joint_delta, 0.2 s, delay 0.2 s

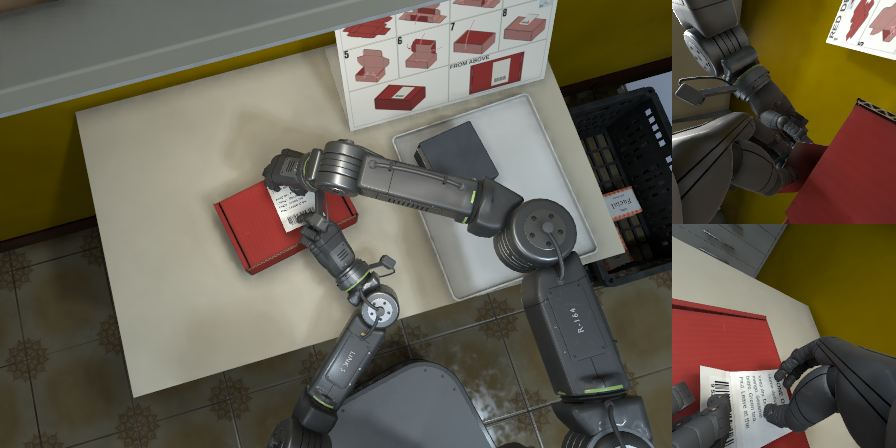R joints 87 20 -87 68 82 -54 8, 651 -17 106, -1 0 -100, 75 66 -1, 26, tips 13 20 104, 20 59 105, 5 59 105, -8 34 56, -18 33 50. L joints 29 -1 -56 90 -72 -73 61, 586 -17 99, 82 38 -44, -50 8 -86, 0, tips 13 -34 104, 20 -42 104, 6 -42 105, -8 -36 47, -18 -35 43. Torso joints 599. Base. Camera 376 30 1052, 18 -10 -98, -46 -89 0

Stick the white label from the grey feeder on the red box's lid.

R477499494500482522504500t500499500i500500500m500501500r500500500l500500500 L499500500500500500500500t501488496i497506497m499506497r500500500l500500500 B500500500
